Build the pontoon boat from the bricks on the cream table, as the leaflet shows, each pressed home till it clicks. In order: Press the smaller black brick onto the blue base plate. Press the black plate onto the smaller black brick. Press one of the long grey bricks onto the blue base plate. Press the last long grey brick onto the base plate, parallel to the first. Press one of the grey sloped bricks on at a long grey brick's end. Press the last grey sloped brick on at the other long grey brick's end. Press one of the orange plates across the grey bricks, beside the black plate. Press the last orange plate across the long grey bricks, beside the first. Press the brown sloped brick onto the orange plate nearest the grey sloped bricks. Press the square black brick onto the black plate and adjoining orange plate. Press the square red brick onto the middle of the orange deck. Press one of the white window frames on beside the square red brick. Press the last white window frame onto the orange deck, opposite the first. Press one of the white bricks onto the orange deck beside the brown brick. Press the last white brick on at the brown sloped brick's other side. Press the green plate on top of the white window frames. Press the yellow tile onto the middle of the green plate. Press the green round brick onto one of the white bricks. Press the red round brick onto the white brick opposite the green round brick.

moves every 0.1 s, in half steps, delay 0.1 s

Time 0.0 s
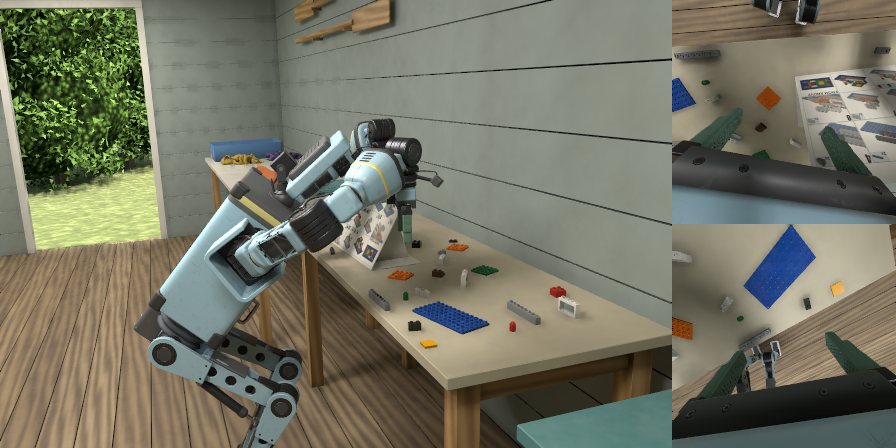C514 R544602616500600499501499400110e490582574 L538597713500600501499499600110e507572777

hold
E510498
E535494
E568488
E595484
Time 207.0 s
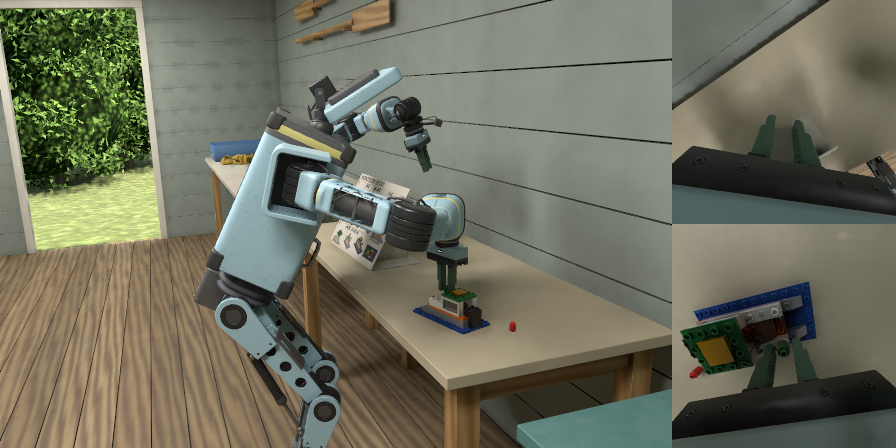C514 R573643626500600500446500584024e542580555 L579581752530595501456515412025e515545810

R504450494
R513472485e496480492
R540490460e491486488
R567498435e485490483
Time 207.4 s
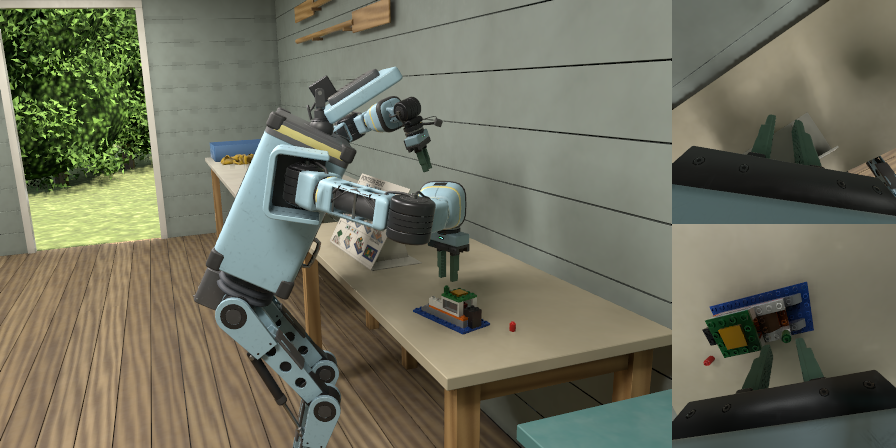C514 R574634624500600500446500584033e541576554 L579581752530595501456515412025e515546810

R584500420e485492483
R588500412e490492490
R588508410
R588520412
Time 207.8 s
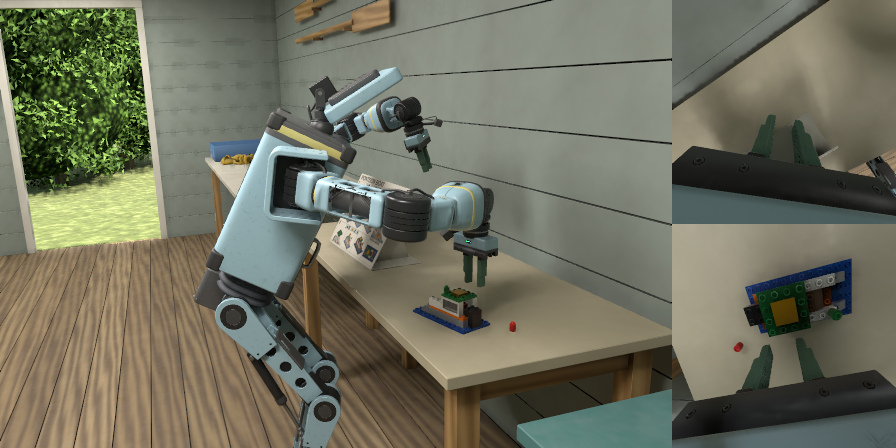C514 R591634609500600500446500584033e539574551 L579581752530595501456515412025e515546810

R575552425
R559578442
R531572467
R511546488
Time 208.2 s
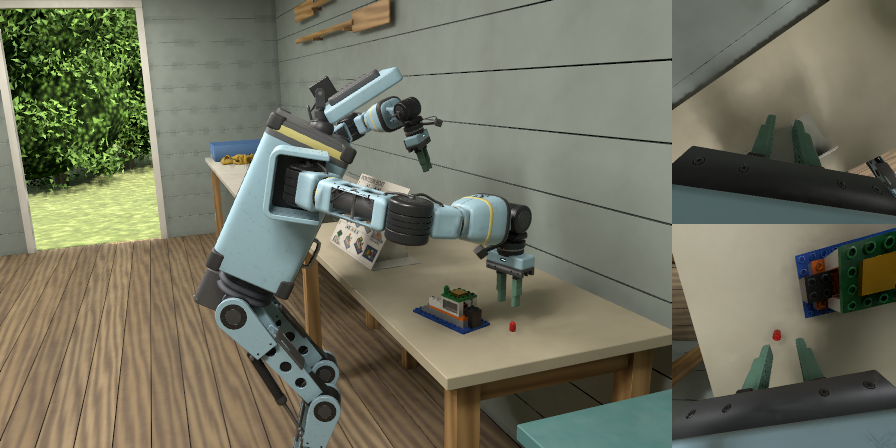C514 R607643593499600501446499584033e541577554 L579581752530595501456515412025e515546810

R502520500
R500508502
hold
hold
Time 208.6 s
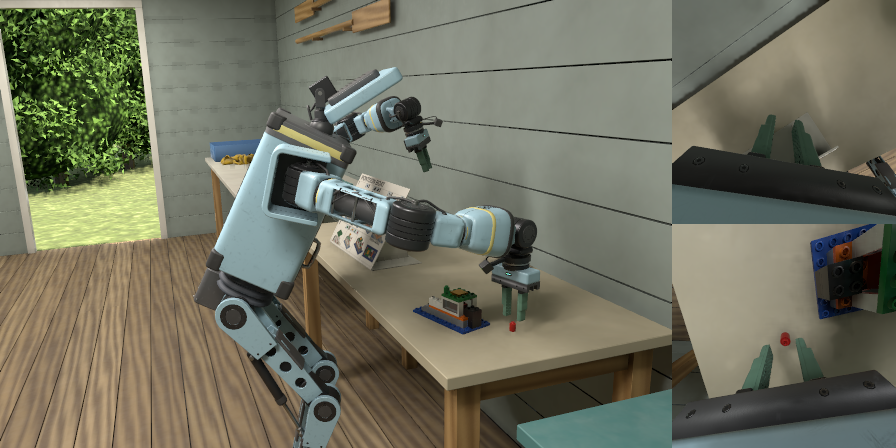C514 R609649591500600500446500584033e541580555 L579581752530595501456515412025e515546810

R500504504
R498510506
R498522504
R500532502500500500483
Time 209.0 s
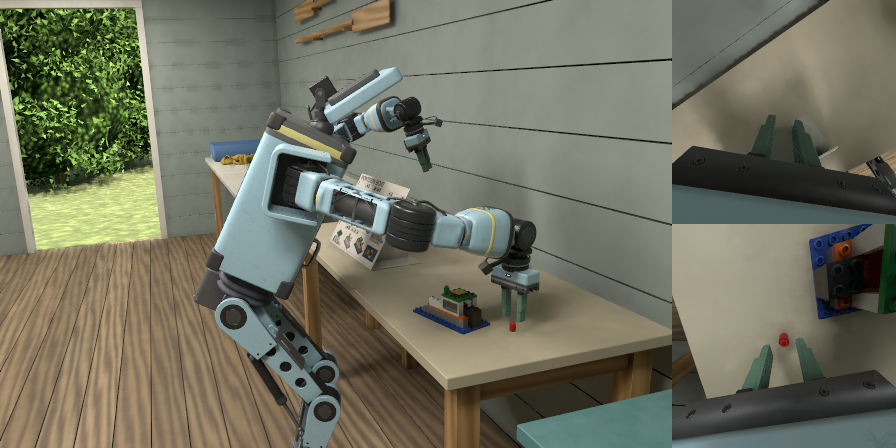C514 R608650592500600500446500584033e542581555 L579581752530595501456515412025e515546810

R500526500
R500516500
hold
hold
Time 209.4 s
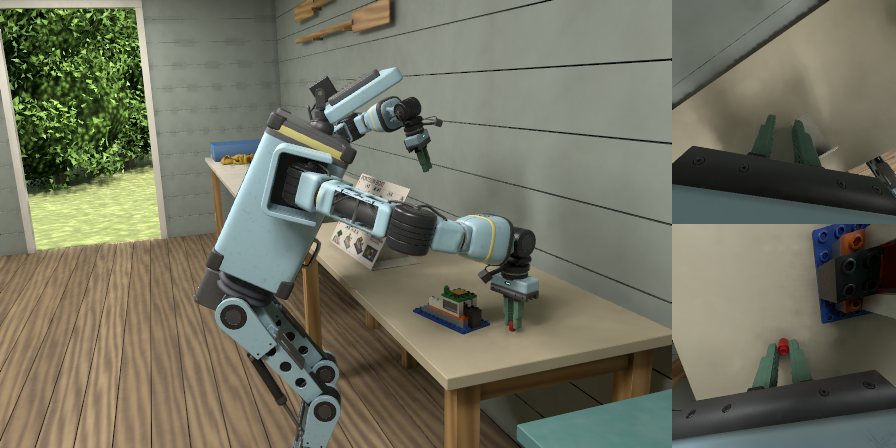C514 R608656592500600500446500584016e542583556 L579581752530595501456515412025e515546810

R500500500500500500484
hold
hold
hold
R500468500
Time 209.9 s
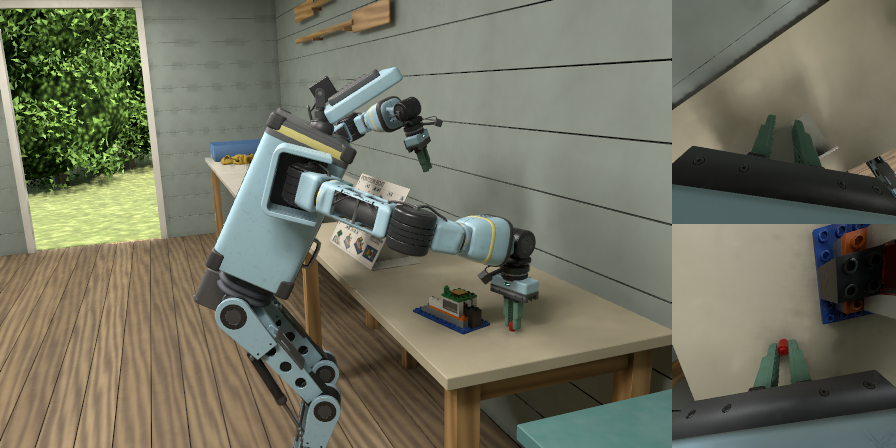C514 R608656592500600500446500584014e542583556 L579581752530595501456515412025e515546810

R498434502
R490410510
R471406519e489456479
R442418536
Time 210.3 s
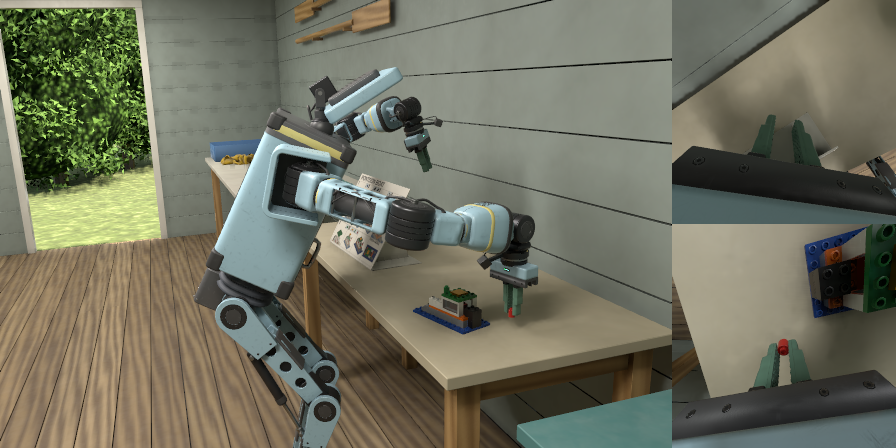C514 R607644593500600500446500584014e541578554 L579581752530595501456515412025e515546810

R416442552
R401470564
R397490566
R395502566
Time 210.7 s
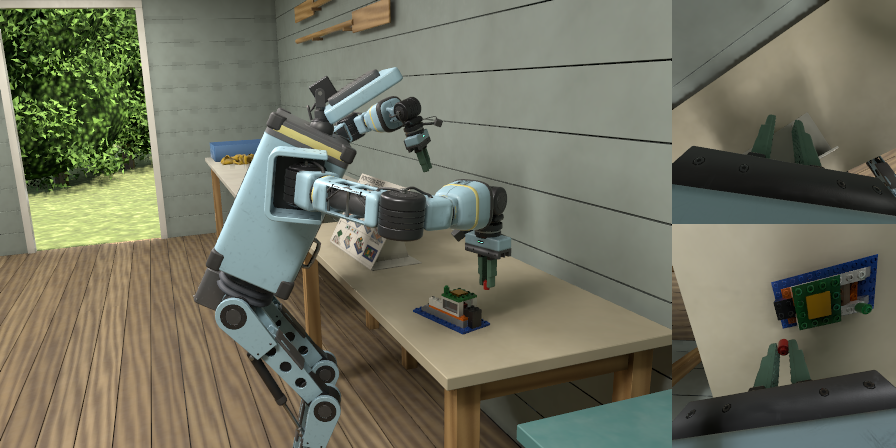C514 R591631603501600500446501584014e536573548 L579581752530595501456515412025e515546810

R397504564
R405514558e498506498
R422526551e506506504
R451540532e506518506
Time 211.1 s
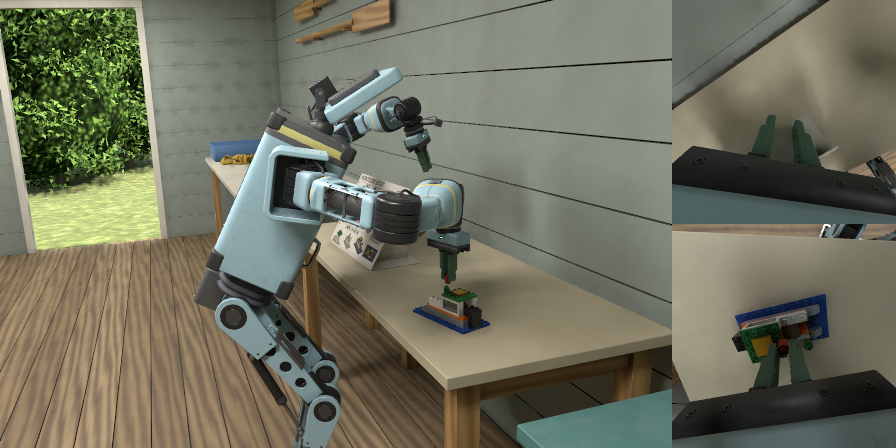C514 R570632615501600499446501584014e534574547 L579581752530595501456515412025e515546810

R477548513e502524506
R494538504
R500522500
hold
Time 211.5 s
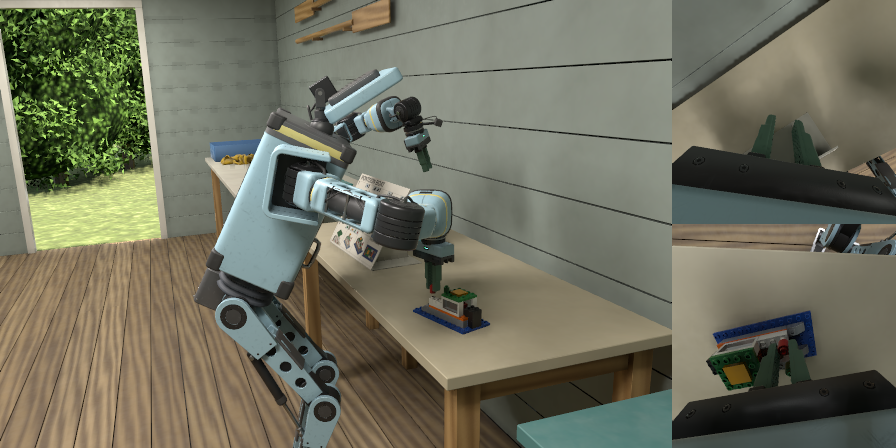C514 R563640620500600500446500584014e534577548 L579580752530595501456515412025e515546809

hold
hold
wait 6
R502502500
R504504500
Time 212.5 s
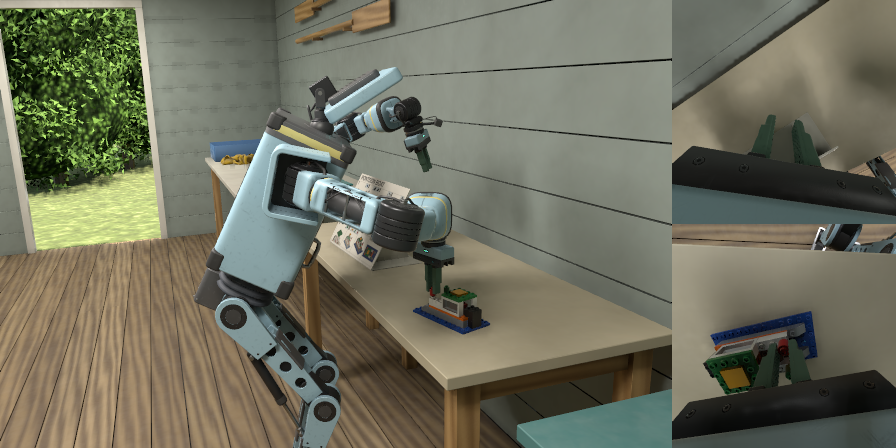C514 R563641620500600500446500584014e534578548 L579581752530595501456515412025e515546810

R502506500
R498506498
R498508498
R498514498
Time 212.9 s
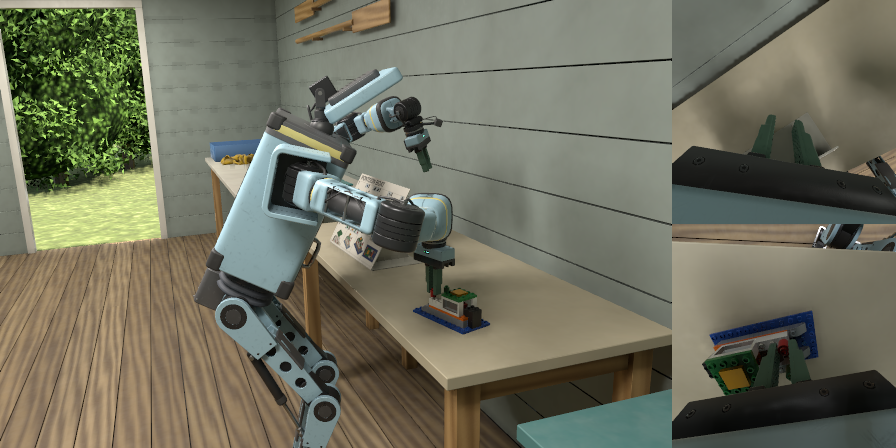C514 R563642620501600500446500584014e534578548 L579581752530595501456515412025e515546810

R498520500
R498524500500500502500
R498524498
hold
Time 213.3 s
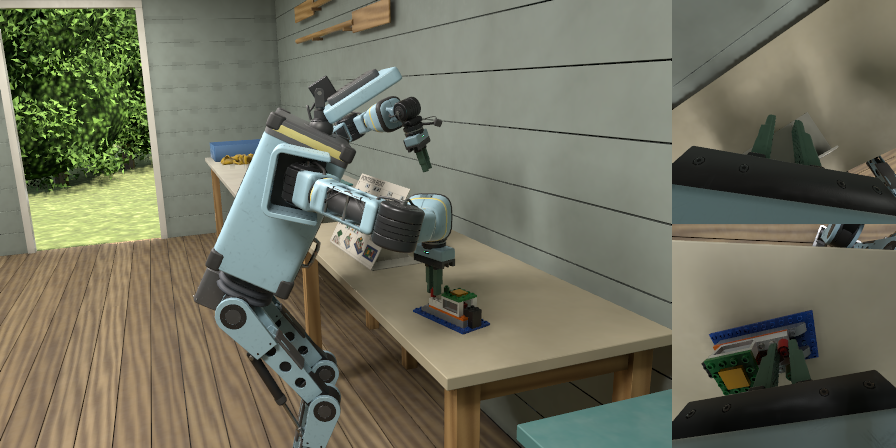C514 R564642620501600500446501584015e534579548 L579581752530595501456515412025e515546810

hold
hold
R498506498502500498500
R498498498504500496500
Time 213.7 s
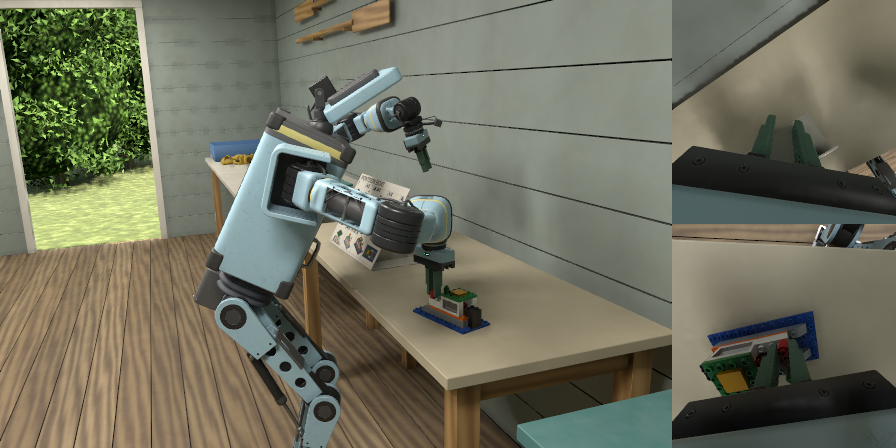C514 R564643620501600500446500584014e534579548 L579581752530595501456515412025e515546810

hold
R498498498
R498500498
R498504498
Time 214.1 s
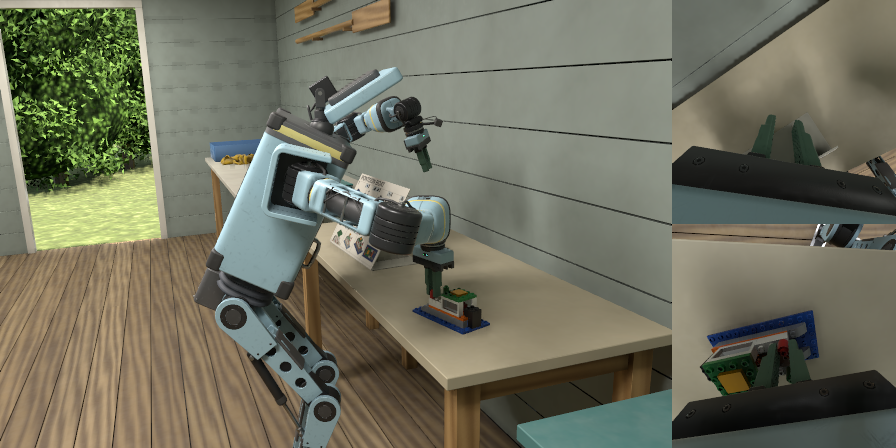C514 R563643619502600502446499584014e533579547 L579581752530595501456515412025e515546809

R498510500
R498516500
R498522500
R498528500
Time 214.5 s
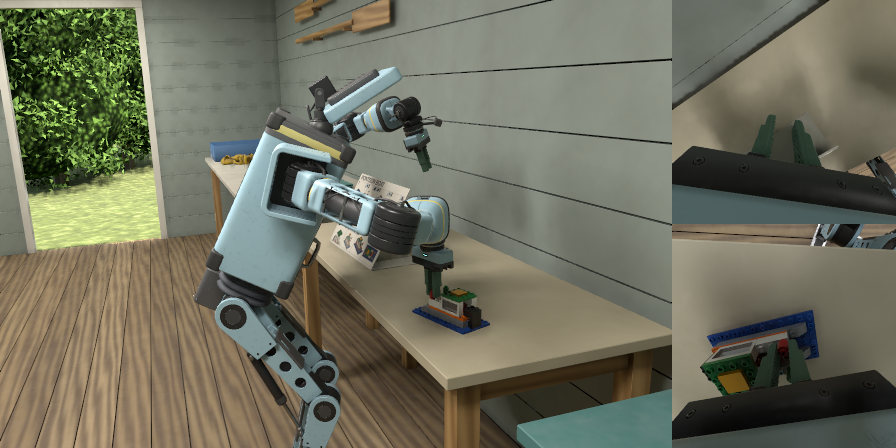C514 R563643619503600502446500584014e532579547 L579580752530595501456515412025e515546809

R498530500
hold
hold
R498514500
R498504498500500500510
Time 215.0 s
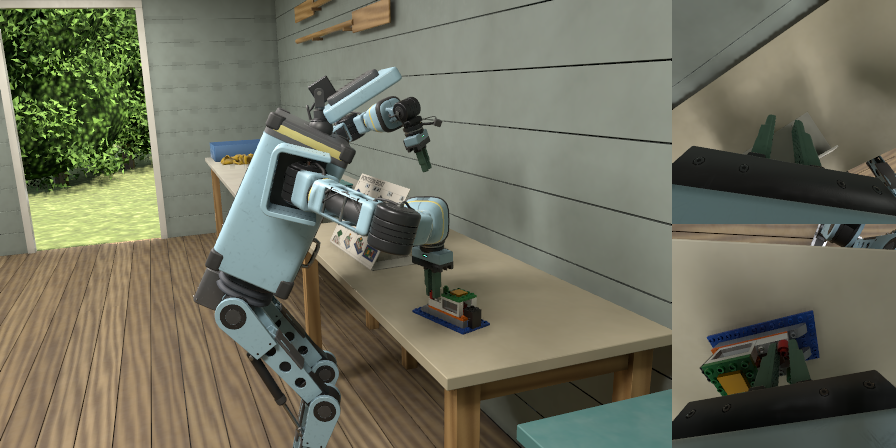C514 R563644619503600502446500584014e532579547 L579581752530595501456515412025e515546810

R498502500
hold
R500500500
R500494500
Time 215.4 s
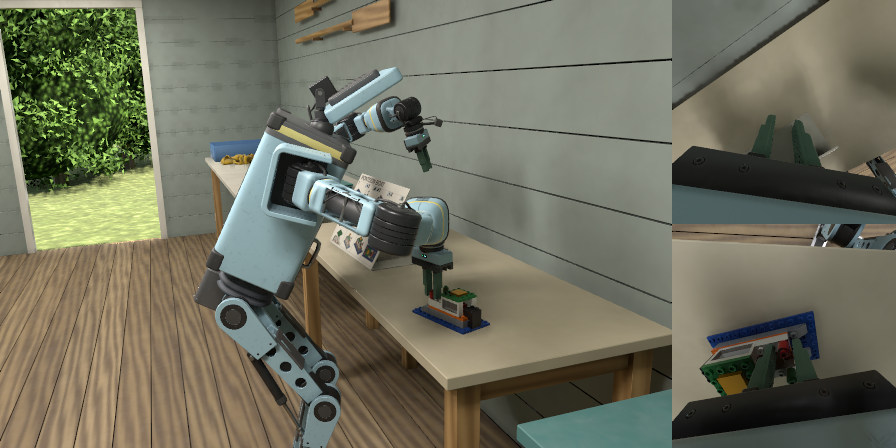C514 R563644619503600502446500584024e532580547 L579581752530595501456515412025e515546810

R502466506
R503432512500500500536e512470503
R505408526e525458513
R506398536
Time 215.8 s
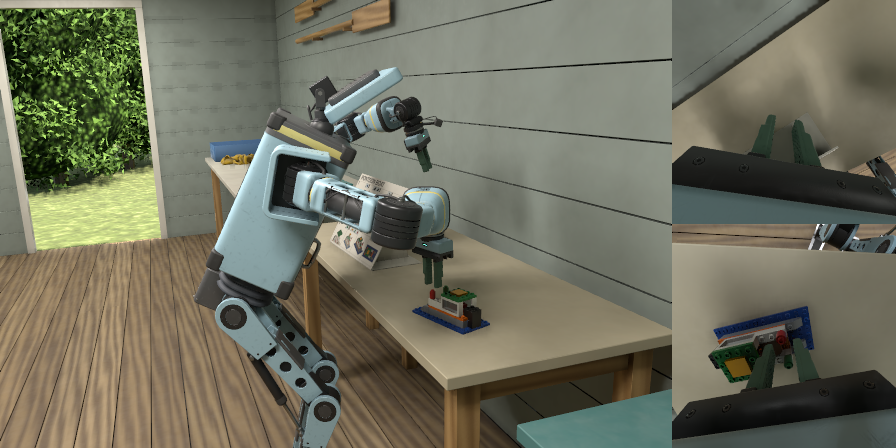C514 R563634621503600502446500584034e533576547 L579581752530595501456515412025e515546810

R506396542
R506400540
R505424530
R503452518
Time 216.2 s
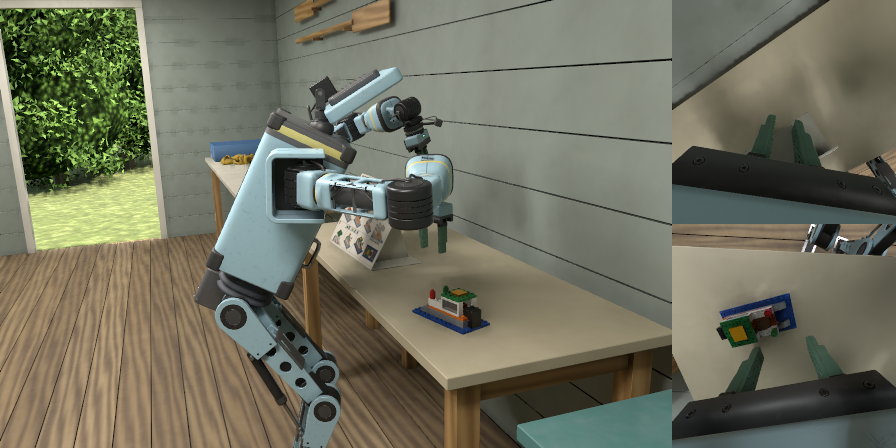C514 R564612629504600502446501584060e541568553 L579581752530595501456515412025e515546810

R502480506
R502494502502500500500
R500500500
hold
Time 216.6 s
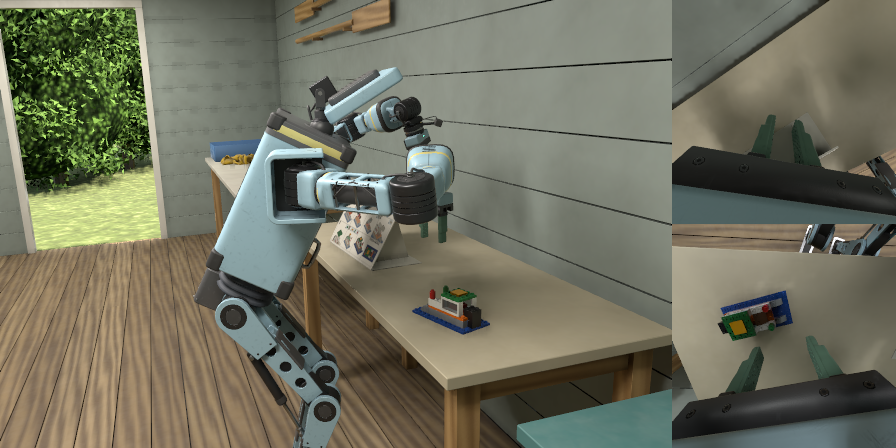C514 R565608630503600502446500584060e543565555 L579581752530595501456515412025e515546809

hold
hold
hold
hold
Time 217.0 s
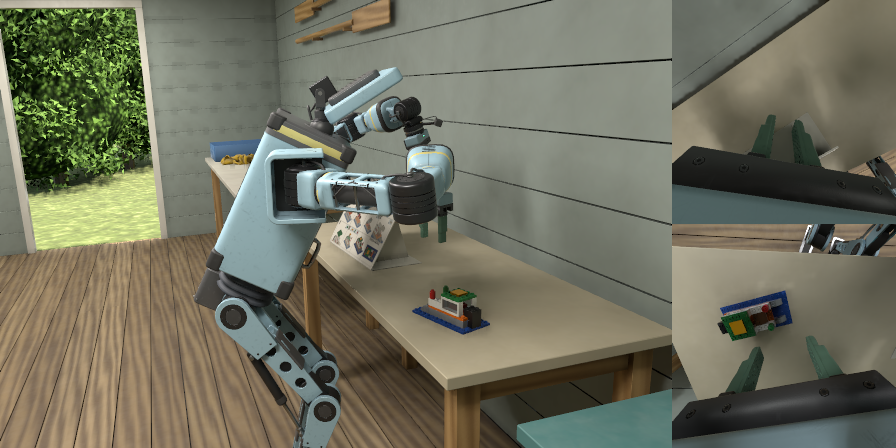C514 R565608630503600502446500584060e543565555 L579581752530595501456515412025e515546810

hold
hold
hold
hold
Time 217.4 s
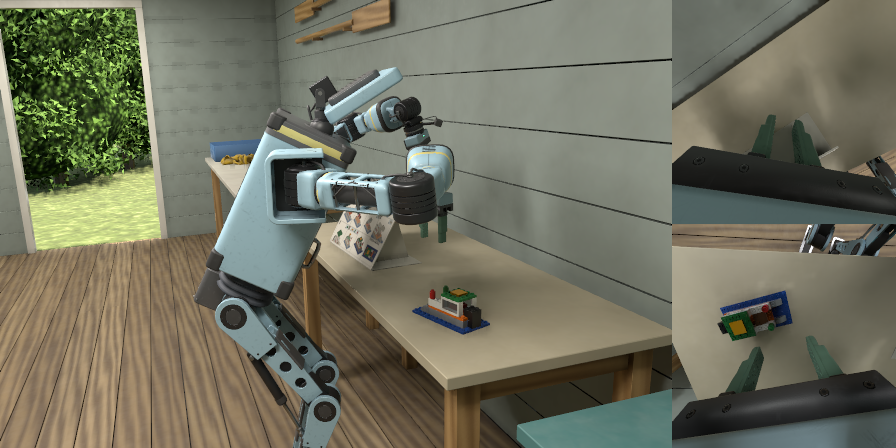C514 R565608630503600502446500584060e543565555 L579581752530595501456515412025e515546810

done
